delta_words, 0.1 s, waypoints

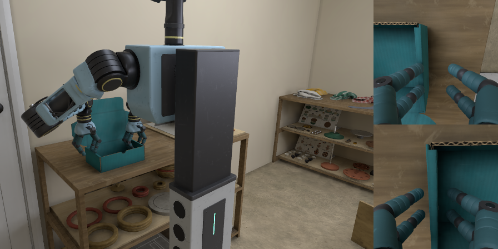R -246 515 1333, 0 100 1, -75 1 -66, 32, tips 18 -24 131, 19 24 131, -19 24 131, -19 -24 131. L -427 476 1172, 2 100 2, -75 2 -66, 33, tips 18 25 131, 19 -25 131, -19 -25 131, -19 24 131. Base. Camera 565, 1 28 96, 100 -2 0

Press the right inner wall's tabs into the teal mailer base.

R left 1 up 1 tipaway 0 close 1t500500500i500500500m500499499r500500499 L down 10 near 1 tipnear 1 tipleft 1 open 10t500501500i500491503m500502500r500500500 B501500500
